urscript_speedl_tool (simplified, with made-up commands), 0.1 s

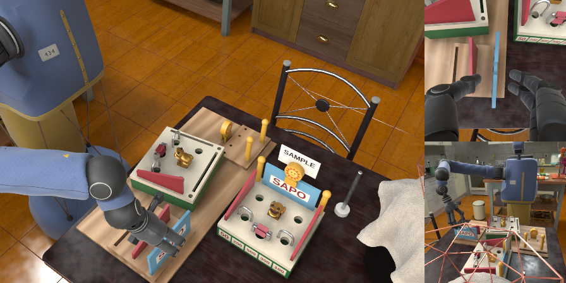R -100 989 553, 24 93 29, 82 -3 -57, 57, tips 0 -40 177, 15 39 178, -15 39 178. Base. Camera 1139, 3 74 67, 100 -3 0

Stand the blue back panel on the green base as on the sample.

speedl(in_tool([-0.007, -0.005, 0.113, 0.00, 0.00, 0.00]), a=5)
rq_move(176)
set_thumb([0.000, 0.000, 0.000])
set_index([0.000, 0.000, 0.000])
set_middle([0.000, 0.000, 0.000])
set_base([0.000, 0.000, 0.00])
